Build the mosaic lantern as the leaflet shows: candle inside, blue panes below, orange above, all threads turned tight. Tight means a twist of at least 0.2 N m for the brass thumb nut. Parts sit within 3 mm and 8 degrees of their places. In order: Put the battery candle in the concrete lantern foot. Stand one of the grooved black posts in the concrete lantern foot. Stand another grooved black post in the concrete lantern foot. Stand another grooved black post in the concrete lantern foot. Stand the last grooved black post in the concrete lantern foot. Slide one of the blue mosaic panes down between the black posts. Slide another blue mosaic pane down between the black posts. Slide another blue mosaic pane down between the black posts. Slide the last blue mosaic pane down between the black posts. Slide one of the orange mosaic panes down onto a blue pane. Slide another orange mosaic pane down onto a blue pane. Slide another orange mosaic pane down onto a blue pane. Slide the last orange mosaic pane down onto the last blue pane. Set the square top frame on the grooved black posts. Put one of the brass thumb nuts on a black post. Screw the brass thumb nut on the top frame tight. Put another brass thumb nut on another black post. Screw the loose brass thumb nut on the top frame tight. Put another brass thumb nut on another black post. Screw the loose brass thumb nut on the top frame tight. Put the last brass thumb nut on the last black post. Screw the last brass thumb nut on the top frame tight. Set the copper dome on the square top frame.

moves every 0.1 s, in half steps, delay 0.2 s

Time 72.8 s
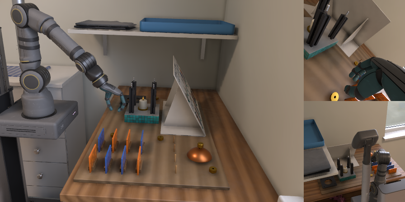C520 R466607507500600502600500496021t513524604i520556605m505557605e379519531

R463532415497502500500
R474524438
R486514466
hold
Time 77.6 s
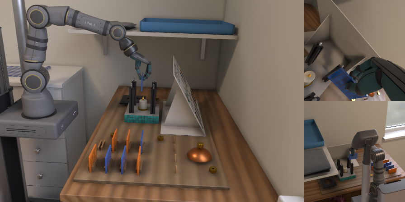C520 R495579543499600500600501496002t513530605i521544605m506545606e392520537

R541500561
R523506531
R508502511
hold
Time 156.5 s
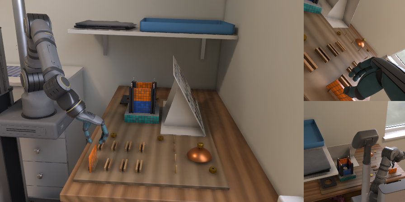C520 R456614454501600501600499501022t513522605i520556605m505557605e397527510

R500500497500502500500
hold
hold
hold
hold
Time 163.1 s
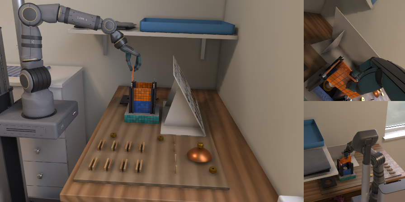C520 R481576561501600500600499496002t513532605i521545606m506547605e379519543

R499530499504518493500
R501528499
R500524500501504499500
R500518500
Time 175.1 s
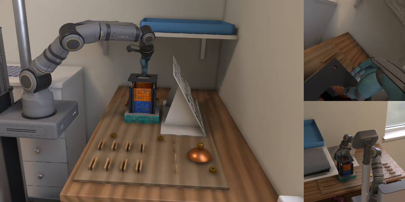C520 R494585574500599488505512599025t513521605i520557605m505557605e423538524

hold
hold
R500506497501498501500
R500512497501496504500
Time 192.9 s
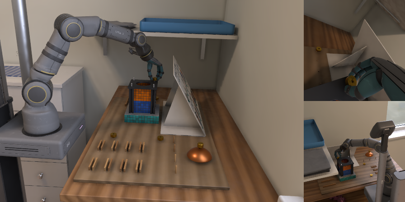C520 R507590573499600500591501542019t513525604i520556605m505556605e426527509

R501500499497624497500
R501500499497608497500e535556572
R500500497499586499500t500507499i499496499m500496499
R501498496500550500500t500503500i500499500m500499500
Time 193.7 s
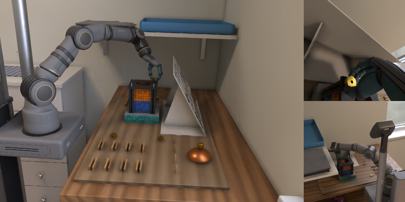C520 R507589573500600500580500440022t513522604i520556605m505556605e429539530

R501498499501386501500t500498499i500503500m500503500
R499500499501374501500
R499500499501370501500
R500498500501372499500t500498500i500501500m500501500
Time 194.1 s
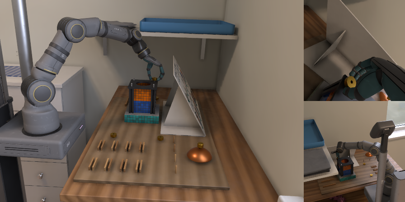C520 R507589573499600500600501495027t513520604i520559605m505560605e425530520

R501498499503374500500i500501500
R501496499503374500500i500501500m500501500
R503494500506372500500
R503492500506370500500
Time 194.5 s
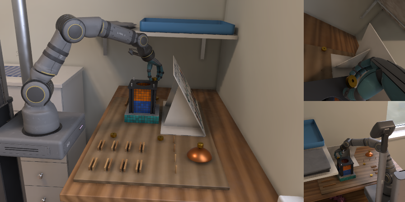C520 R507590573499600498573502569030t513518604i520561605m505561605e428528507

R503494500506372500500t500501500i500499500m500498500
R501496499503388500500t500504500i500496500m500496500
R501500499503410500500m500496500
R499500499501444501500i500496500m500496500
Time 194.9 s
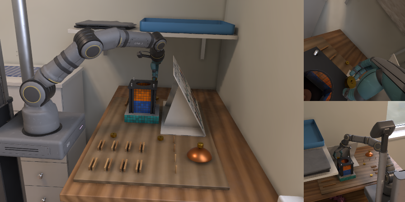C520 R507589573500600499499501600030t513518604i520560605m505560605e445540500

R499500499501472501500t499503500i500496500m500496500
Ri500496500m500496500
Rt500498500i500496500m500495500
Rt500501500i499500500m500499500
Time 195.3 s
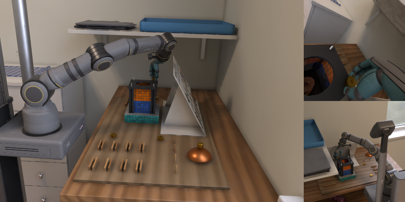C520 R507589573500600500466500594022t513522604i521556605m505556605e453553508

R500500497t501506499i499499499m500498499
Rt501511498i499497499m500497498
hold
R500498497500504500500t500509498i499495499m500495498
R500498497500524500500t500509498i499494499m500494498
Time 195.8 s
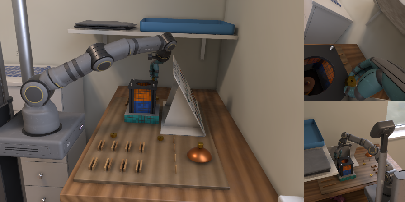C520 R507589573500600500466500594020t513523604i520555605m505555605e453554508

R500498497500552500500
R500498497500584500500
R500498497500608500500
R500500497500622500500
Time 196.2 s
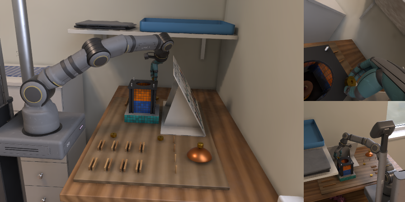C520 R507589573500600500486500599019t513523604i520554605m506555605e451549504

R500500497499626499500
R500500497499626499500
R500500497500626500500
R500500497501626499500
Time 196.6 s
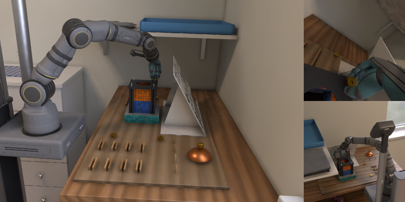C520 R507589573499600499559501580019t512523604i520554605m506555605e435532502

R500498497499626499500
R500498497497626497500
R503498497497626497500
R501498499497610497500
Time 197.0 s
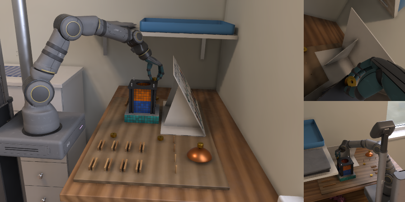C520 R507589573498600501599501513019t513523604i520554605m506555605e424527514

R500498497499590499500t501508498i500497499m499496499
R500498497499554499500t501503500i500499500m500499500
R500500497500518500500t501500500i500501500m500501500
R500500497500476500500t500499500i500502500m500502500
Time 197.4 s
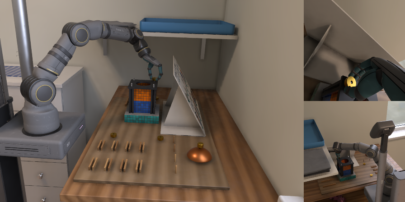C520 R507589573500600500586500448019t513522604i520554605m505554605e427535527

R500500497500446500500t500499500i500503500m500502500
R500500497500414500500t500498500i500503500m500503500
R500500497500392500500t500496500i500506500m500505500
R499498499501380501500
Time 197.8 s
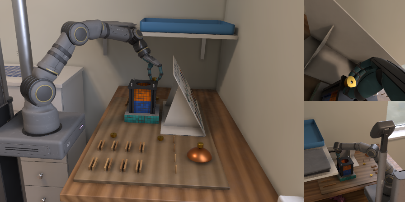C520 R507589573500600500593500464024t513520605i520556605m506556605e426534526

R500498500501376501500t500498500m500503500
R501498499501376501500e532498425
R503498497503374500500m500501500
R503496497503374500500
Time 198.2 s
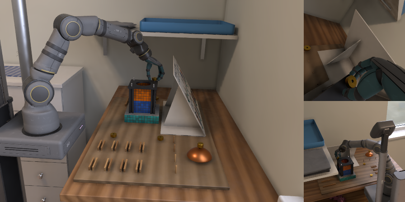C520 R507590573499600499592502538032t513517605i520561605m506561605e424527513

R503494500506374500500
R501494501504374501500
R503496500504376501500t500503500i500497500m500498500
R503498497504392501500t500506500i500495500m500495500
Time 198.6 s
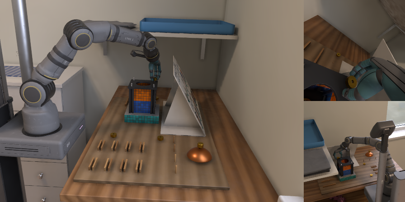C520 R507590573500600498537502593032t513517605i520562605m506562605e436533501

R501500496503414503500i500495500m500495500
R499500496501446501500t500505500i500495500m500495500
R499500499500474500500t500505500i500495500m500495500
Rt499500500i500494500m500495500
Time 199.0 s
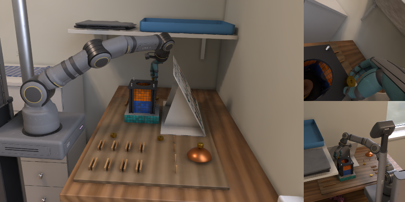C520 R507589573500600500472500596023t513522605i520557605m506557605e451550505

R499500499t500503499i499498499m500499499
Rt500508498i499497499m500498499
Rt501513496i499496498m499497498
Rm499496498
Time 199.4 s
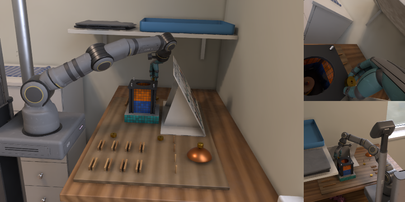C520 R507589573500600500466500594021t513522605i520555606m506555605e453554508

R500498497500502500500t501512497i499494498m500494498
R500498500500524500500
R500498500500552500500t500511497
R500498497500586500500t500508498i499496499m500496499
R500498497500608500500
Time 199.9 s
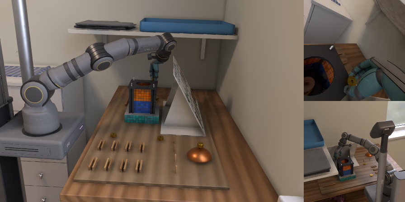C520 R507589573500600500470500595019t513523604i520555605m506555605e452552507

R500498497500620500500
R500500497500624500500t501509498
R500500497500626500500
R500500497500626500500
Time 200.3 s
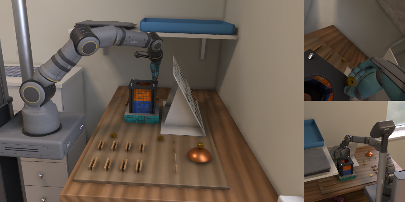C520 R507589573500600499532501595019t513523604i520554605m506555605e440535500

R500498497501626499500t501510497i499495499m499495498
R501498499500626497500t501511497i499494499m499494498
R501498499499626499500
R503498497497626497500
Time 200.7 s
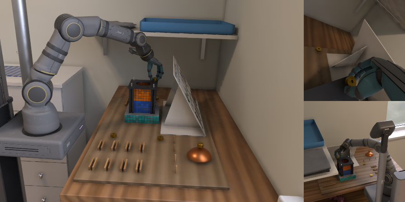C520 R507590573499600500591501542019t513524604i520555605m506555605e425527510

R503498497497612497500
R501498496499590499500t501509498i499496499m500496499
R500498497500552500500t500504499i500499499m500499499
R500500497500518500500t500501500i500501500m500501500
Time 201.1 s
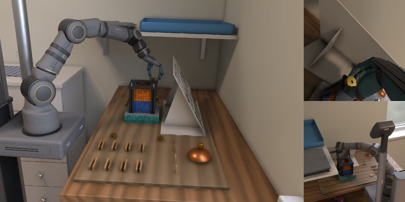C520 R507589573500600500594500465019t513523604i520554605m505554605e426533524

R500500497500478500500t500499500i500502500m500502500
R500500497500446500500t500499500i500503500m500503500
R500500497501414501500t500499499i500503500m500503500
R500500497501392501500t500496499i500506500m500505500
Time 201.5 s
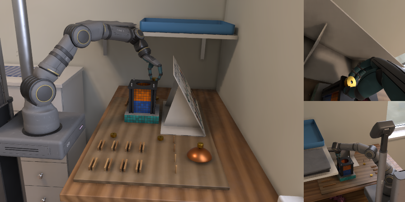C520 R507589573500600500586500449022t513521605i520555605m505556605e428536528

R500498497501380501500t500496500
R500498500501376501500t500497500m500503500
R500500500503374500500
R501500499503374500500
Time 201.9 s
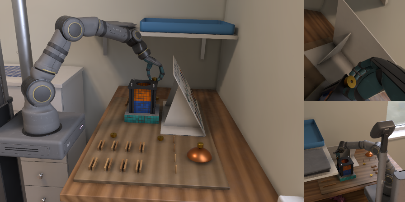C520 R507590572499600499600501509030t513518604i520561605m505560605e424528516

R501496499504374499500e575534431
R503494500504374499500
R503494500506374500500
R503494500504376501500t500502500i500498500m500498500
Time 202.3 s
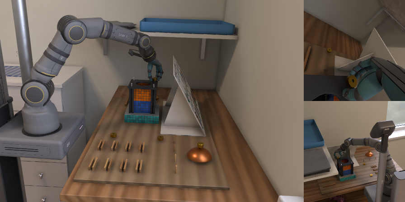C520 R506590573499600498563502578032t513517604i520562605m505562605e431530504

R501498499503392503500t500505500i500495500m500495500
R500500497501414501500
R500502497501446501500i500495500m500495500
R500500497500474500500t500503500i500495500m500495500
